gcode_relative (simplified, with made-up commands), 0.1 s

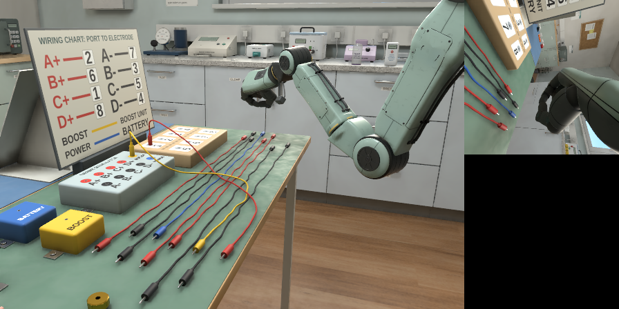R 575 -378 837, 6 -70 -72, 99 -7 15, 0, tips 21 49 128, 26 61 129, 8 54 76, -13 52 68. Base. Camera 235 881 1084, 31 -90 -30, -94 -33 1

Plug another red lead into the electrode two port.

G91 G1 X-4.9 Y-5.7 Z3.1 A-1.5 B0.3 C3.3 S0.0
M100 (thumb) -1.0 -11.5 4.0
M100 (index) -1.6 12.0 3.5
M100 (middle) 0.0 0.0 3.6
M100 (ring) 0.0 -1.1 3.6
